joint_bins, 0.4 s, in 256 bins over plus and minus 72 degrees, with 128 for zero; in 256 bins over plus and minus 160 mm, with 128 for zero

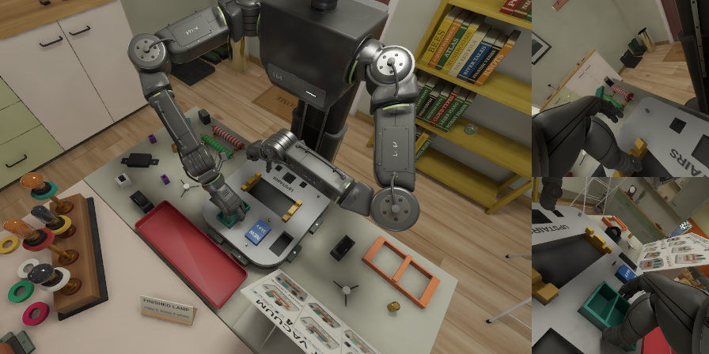R joints 83 22 -120 96 99 -23 -28, 428 27 70, 0 0 -100, -1 100 0, 51, tips 13 9 105, 19 73 106, 5 72 106, -9 36 47, -18 35 43. L joints 55 39 -89 132 65 -56 -16, 261 -2 128, 0 -1 -100, 26 96 -1, 64, tips 13 -1 104, 20 -77 105, 6 -77 105, -8 -34 55, -18 -33 50. Torso joints 814. Base. Camera 687 332 813, -46 -34 -82, -64 77 4

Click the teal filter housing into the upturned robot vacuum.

125 127 129 125 129 128 125 109 130 147 119 128 117 126 128 118 124 128 128 128 128 128 128 128 128 128 128 128 128 128 200 128 128 128 128 128 128 128 128 128 128 128 128 128 128 128 128 128 128 128
